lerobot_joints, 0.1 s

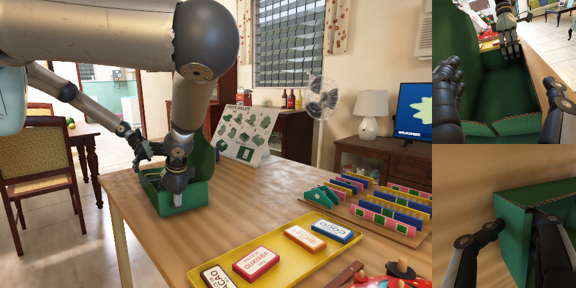R joints 84 45 -117 114 -38 -8 69, 437 -89 47, 5 43 -90, 13 89 43, 5, tips 0 -7 143, 23 16 146, 0 16 146, -23 16 145. L joints 60 58 -102 89 -4 56 117, 472 130 123, -5 -99 -15, -94 10 -31, 124, tips 0 71 145, 23 -71 147, 0 -71 147, -23 -70 147. Torso joints 767. Base. Camera 151 -751 411, 55 80 -25, 82 -58 -4
{"right_j1.pos": 83.8, "right_j2.pos": 44.7, "right_j3.pos": -117.1, "right_j4.pos": 114.2, "right_j5.pos": -37.5, "right_j6.pos": -8.0, "right_j7.pos": 69.2, "right_grip.pos": 4, "right_thumb_x.pos": 0.0, "right_thumb_y.pos": -7.0, "right_thumb_z.pos": 143.1, "right_index_x.pos": 23.0, "right_index_y.pos": 15.7, "right_index_z.pos": 145.5, "right_middle_x.pos": 0.0, "right_middle_y.pos": 15.6, "right_middle_z.pos": 145.9, "right_ring_x.pos": -23.0, "right_ring_y.pos": 15.9, "right_ring_z.pos": 145.5, "left_j1.pos": 59.5, "left_j2.pos": 57.6, "left_j3.pos": -102.0, "left_j4.pos": 88.7, "left_j5.pos": -4.2, "left_j6.pos": 56.0, "left_j7.pos": 117.1, "left_grip.pos": 99, "left_thumb_x.pos": 0.0, "left_thumb_y.pos": 71.4, "left_thumb_z.pos": 144.7, "left_index_x.pos": 23.0, "left_index_y.pos": -71.0, "left_index_z.pos": 146.9, "left_middle_x.pos": 0.0, "left_middle_y.pos": -70.8, "left_middle_z.pos": 146.9, "left_ring_x.pos": -23.0, "left_ring_y.pos": -70.2, "left_ring_z.pos": 146.6, "t1.pos": 767.2, "forward.pos": 0.0, "left.pos": 0.0, "turn_left.pos": 0.0}

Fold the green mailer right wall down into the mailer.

{"right_j1.pos": 83.7, "right_j2.pos": 44.8, "right_j3.pos": -117.1, "right_j4.pos": 114.2, "right_j5.pos": -37.3, "right_j6.pos": -8.1, "right_j7.pos": 69.0, "right_grip.pos": 0, "right_thumb_x.pos": 0.0, "right_thumb_y.pos": 10.6, "right_thumb_z.pos": 133.8, "right_index_x.pos": 23.0, "right_index_y.pos": 6.4, "right_index_z.pos": 142.3, "right_middle_x.pos": 0.0, "right_middle_y.pos": 7.1, "right_middle_z.pos": 143.0, "right_ring_x.pos": -23.0, "right_ring_y.pos": 6.7, "right_ring_z.pos": 142.3, "left_j1.pos": 69.4, "left_j2.pos": 57.7, "left_j3.pos": -108.7, "left_j4.pos": 94.8, "left_j5.pos": -9.1, "left_j6.pos": 46.8, "left_j7.pos": 108.3, "left_grip.pos": 84, "left_thumb_x.pos": 0.0, "left_thumb_y.pos": 60.4, "left_thumb_z.pos": 144.7, "left_index_x.pos": 23.0, "left_index_y.pos": -61.0, "left_index_z.pos": 146.9, "left_middle_x.pos": 0.0, "left_middle_y.pos": -60.8, "left_middle_z.pos": 146.9, "left_ring_x.pos": -23.0, "left_ring_y.pos": -60.2, "left_ring_z.pos": 146.6, "t1.pos": 767.6, "forward.pos": 0.1, "left.pos": 0.1, "turn_left.pos": 0.0}
